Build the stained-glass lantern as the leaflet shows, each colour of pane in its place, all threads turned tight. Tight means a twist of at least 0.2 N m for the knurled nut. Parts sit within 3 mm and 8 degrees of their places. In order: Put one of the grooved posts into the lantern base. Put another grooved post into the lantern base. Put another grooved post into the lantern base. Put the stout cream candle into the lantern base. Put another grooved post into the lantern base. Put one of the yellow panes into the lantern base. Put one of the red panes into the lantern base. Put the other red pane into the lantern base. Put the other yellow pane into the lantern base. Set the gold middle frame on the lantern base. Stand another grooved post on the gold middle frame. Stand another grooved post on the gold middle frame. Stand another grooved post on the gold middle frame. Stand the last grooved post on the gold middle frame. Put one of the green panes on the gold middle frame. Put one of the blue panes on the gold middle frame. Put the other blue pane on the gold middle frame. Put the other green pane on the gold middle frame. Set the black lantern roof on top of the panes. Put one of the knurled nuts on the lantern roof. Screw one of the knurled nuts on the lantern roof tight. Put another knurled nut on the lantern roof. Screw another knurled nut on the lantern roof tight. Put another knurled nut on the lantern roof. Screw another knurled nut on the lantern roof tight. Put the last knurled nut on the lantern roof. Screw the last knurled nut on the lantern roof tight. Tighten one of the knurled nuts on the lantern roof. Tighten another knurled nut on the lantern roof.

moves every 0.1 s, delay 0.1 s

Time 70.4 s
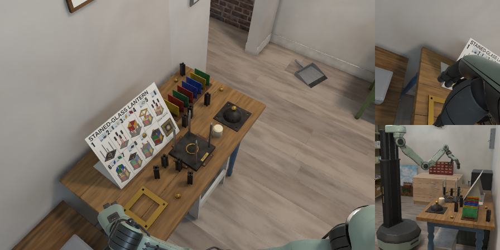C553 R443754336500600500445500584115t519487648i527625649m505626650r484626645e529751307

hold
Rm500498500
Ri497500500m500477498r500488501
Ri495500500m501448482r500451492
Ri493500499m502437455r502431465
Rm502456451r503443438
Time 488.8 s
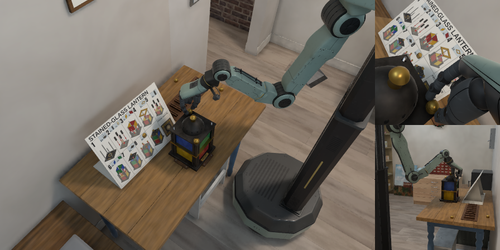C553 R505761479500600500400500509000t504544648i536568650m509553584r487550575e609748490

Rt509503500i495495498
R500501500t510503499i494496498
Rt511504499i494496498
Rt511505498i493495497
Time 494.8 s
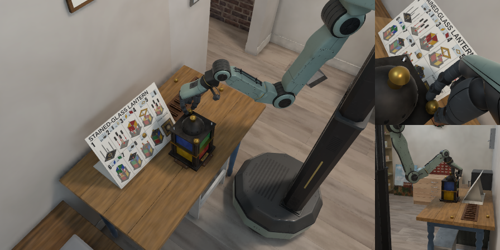C553 R505762479500600500400500509000t505543649i535568651m509553584r487550575e609749490

Rt511504498i494495497
Rt511505498i493495497
Rt512506498i494494497
Rt511507498i495493498
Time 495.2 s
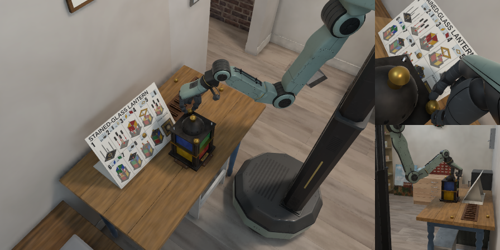C553 R505762479500600500400500509006t511538648i528573651m509553584r487550575e609749490

Ri496492498
Rt504499500i497501500
Rt502497500i499504500
Rt501496500i500505500
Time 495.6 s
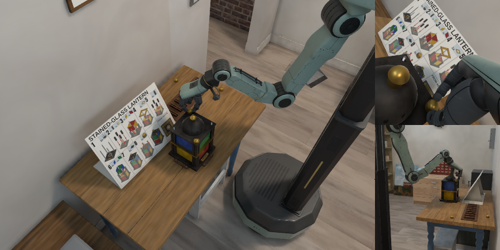C553 R505762479500600500400500509010t518535649i521575651m509553584r487550575e609749490

Rt497497500i504503500
Rt491501500i510499500
Rt485506500i514495500
Rt486509500i513492500
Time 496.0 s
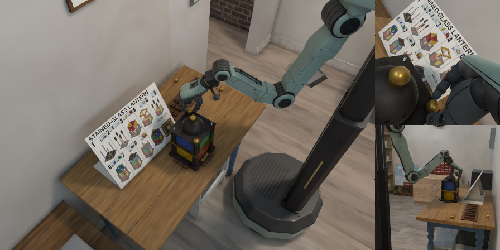C553 R505762479500600500400500509015t515532649i526579651m509553584r487550575e609749490

Rt493508499i506492499
Rt501509499i499492498
Rt507509499i495491498
Rt508508499i495491498
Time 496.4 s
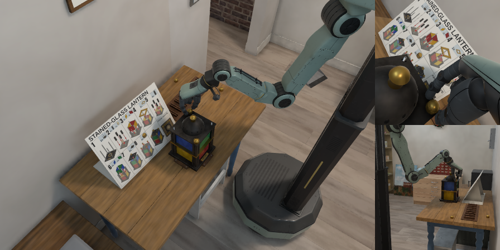C553 R505762479500600500400500509000t503542648i537569650m509553584r487550575e609749490

Rt508504500i496494499
Rt508504500
Rt509503500i495496498
Rt510504499i494496497
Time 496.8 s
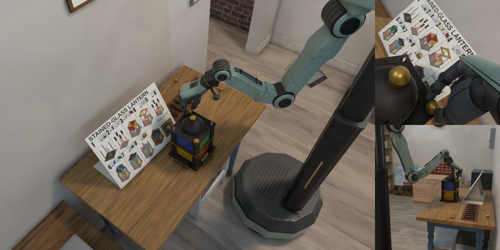C553 R505761479500600500400500509000t506542648i534569651m509553584r487550575e609748490

Rt511504498i493496497
Rt511505498i493495498
Rt511506498i494493498
Rt510508498i495493498
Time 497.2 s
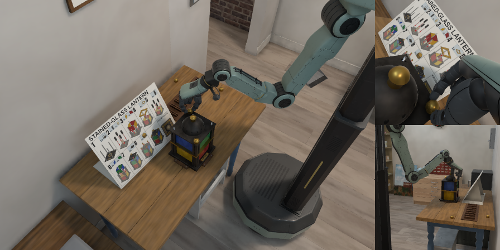C553 R505762479500600500400500509007t512538648i527573651m509553584r487550575e609749490

Rt508509498
Rt503498500i498502500
Rt502495500i500505500
Rt499496500i502504500
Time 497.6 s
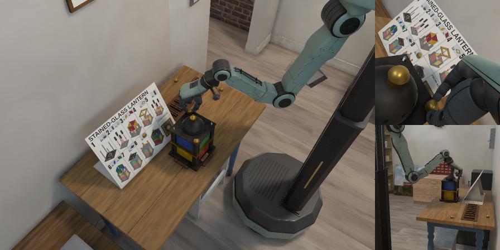C553 R505762479500600500400500509010t518535649i521575651m509553584r487550575e609749490

Rt493499500i507502500
Rt487504500i513497500
Rt485508500i514493500
Rt490509499i509492499
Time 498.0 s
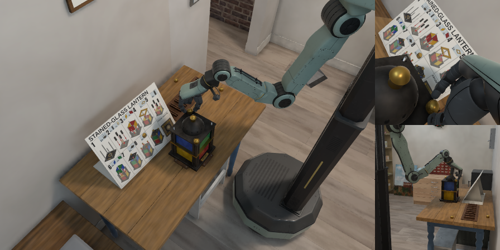C553 R505762479500600500400500509014t511533649i529578651m509553584r487550575e609749490

Rt498509499i502492499
Rt505509499i496491498
Rt508509499i495491498
Rt508505500i496494499
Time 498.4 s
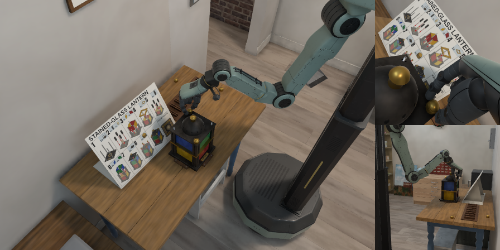C553 R505762479500600500400500509000t504543648i536568650m509553584r487550575e609749490

Rt508504500i496495498
Rt509503500i495495498
Rt509504499i494495498
Rt511504499i494495498
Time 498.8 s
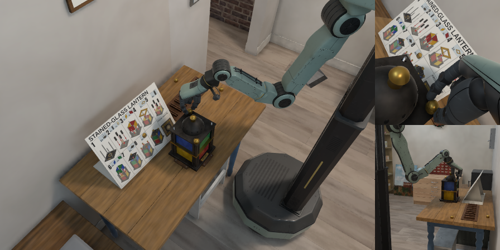C553 R505762479500600500400500509001t506542649i533570651m509553584r487550575e609749490

Rt511505498i493495497
Rt512506498i494494497
Ri495493497
Rt509509498i497492498
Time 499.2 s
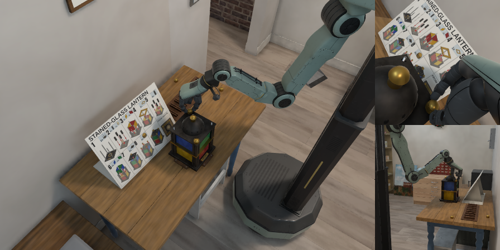C553 R505762479500600500400500509008t514537649i525574651m509553584r487550575e609749490

Rt504499500i498501500
Rt502496499i499504500
Ri500505500
Rt496498500i505503500
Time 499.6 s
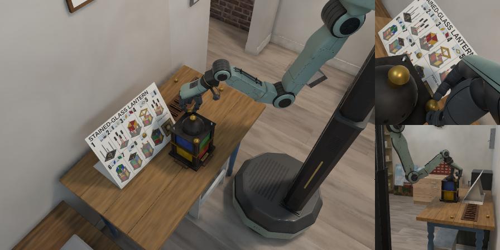C553 R505762479500600500400500509012t519534649i521576651m509553584r487550575e609749490

Rt489501500i511499500
Rt485506500i514494500
Rt487508500i512492500
Rt495509500i505492499
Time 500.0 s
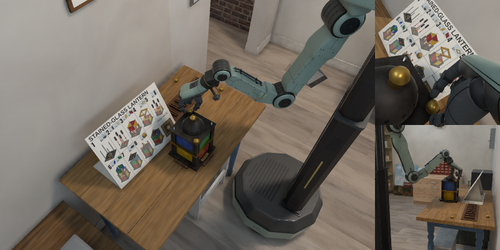C553 R505762479500600500400500509012t508534648i532577651m509553584r487550575e609749490

Rt502509500i498491499
Rt507510499i494490498
Rt508506500
Rt508504500i496495498
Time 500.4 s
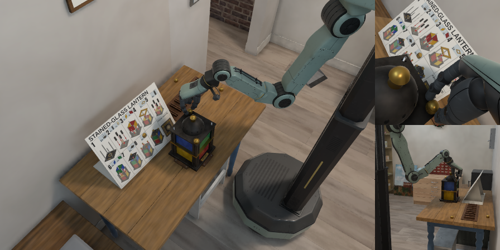C553 R505762479500600500400500509000t504543649i536568650m509553584r487550575e609749490

Rt509504500i496495498
Rt510504499i495495498
Rt511504498i494495497
Rt511504498i493495497
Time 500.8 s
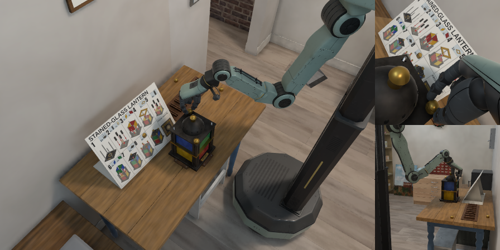C553 R505762479500600500400500509001t507541649i533570651m509553584r487550575e609749490

Rt511506498i493494497
Rt511507498i494493498
Rt510508498i496493498
Rt506499500i497501500
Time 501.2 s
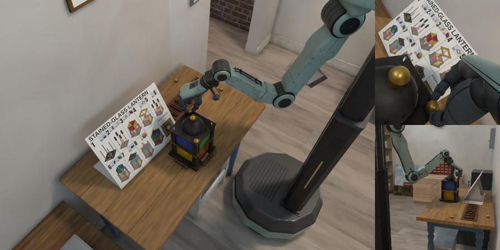C553 R505762479500600500400500509008t514537649i524574651m509553584r487550575e609749490

Rt504497500i498503500
Rt502496500i499505500
R500500500t498497500i502503500
Rt491500500i508500500
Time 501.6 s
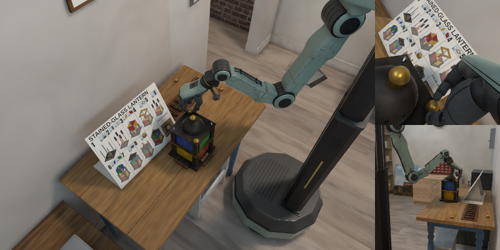C553 R505762479500600500400500509013t519533649i521577651m509553584r487550575e609749490

Rt486505500i514496500
Rt486508500i514492500
Rt492509499i508492499
Rt500509500i501492499
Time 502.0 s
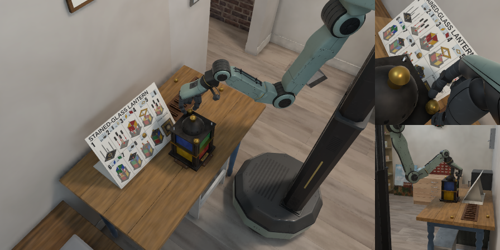C553 R505762479500600500400500509009t505536649i535575651m509553584r487550575e609749490

Rt506509499i496491498
Rt507509499i494491498
Rt507505500i495494499
Rt508504500i496495498
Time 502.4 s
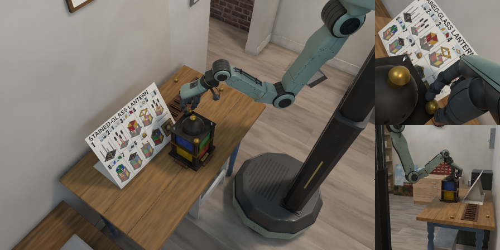C553 R505762479500600500400500509000t504544648i536567650m509553584r487550575e609749490

hold
Rt509504499i496495497
Rt509504499i495496498
Rt510504499
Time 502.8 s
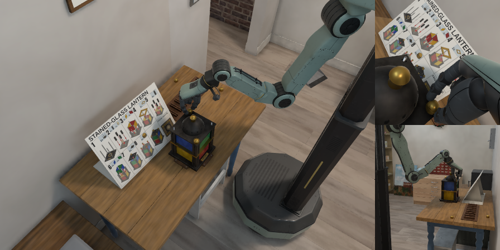C553 R505762479500600500400500509000t505542648i533569650m509553584r487550575e609749490

Ri496495498
Rt510505499
Ri497494498
Rt506505499i498495498
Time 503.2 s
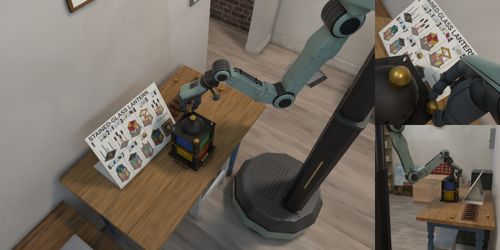C553 R505762479500600500400500509004t508540648i530571651m509553584r487550575e609749490

Rt503499500i500501499
Rt501495500i502505500
Ri501505500
Rt503495500i498504500
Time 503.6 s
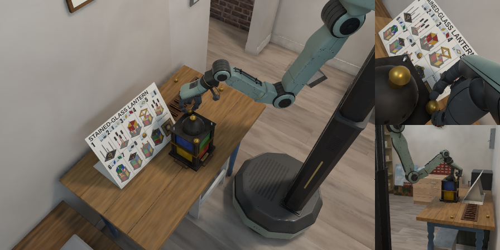C553 R505762479500600500400500509008t509537648i530574650m509553584r487550575e609749490

Rt507496500i494503500
Rt509497500i492502500
Rt499500500i501500500
Rt500501500i499501500m500500502r500500501
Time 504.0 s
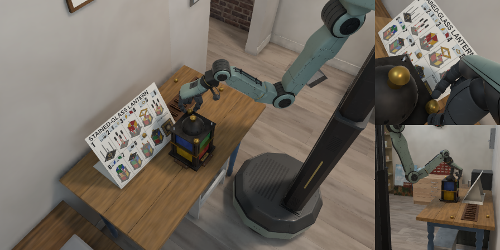C553 R505762479500600500400500509015t516532648i524579650m509553584r487550575e609749490

Rt503500501i496502500m499499506r500499505
hold
Rt503503500i497497500
Rt501506500i500494500
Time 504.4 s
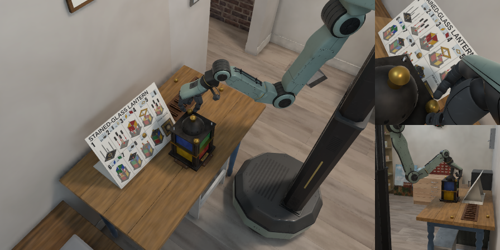C553 R505762479500600500400500509016t518532649i521581650m508552589r487549579e609749490

Ri501494500
Rt501500500i501494500
Rt500503499i500496499
Rt501508498i501492498m500500497r500500498
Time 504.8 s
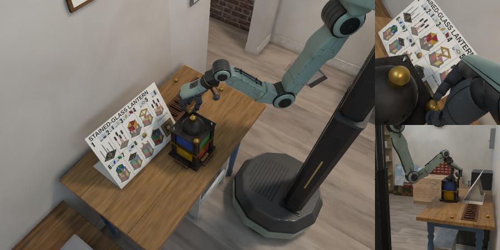C553 R505762479500600500400500509010t519535649i521576651m508552590r487549580e609749490

Rt501513497i502488496m500499496r500500496
Rt501514496i502488496m500500496
Rt501515496i502487496m500500496r500500497
Rm500500496r500500497
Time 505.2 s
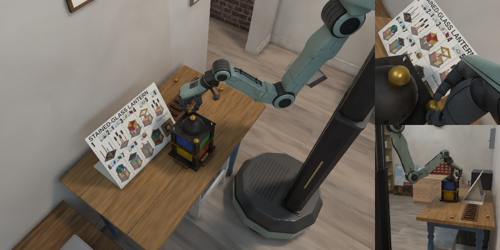C553 R505762479500600500400500509008t519536649i521574650m508552586r487549576e609749490

Rm500500496r500500497
Rm500500496r500501497
Rm500500496r500501497
hold
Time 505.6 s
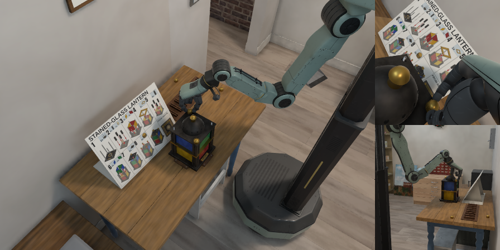C553 R505762479500600500400500509008t519536649i521574650m508552580r487549572e609749490

Rm500501497r500501497
hold
hold
Rt502514496m500501499r500501498
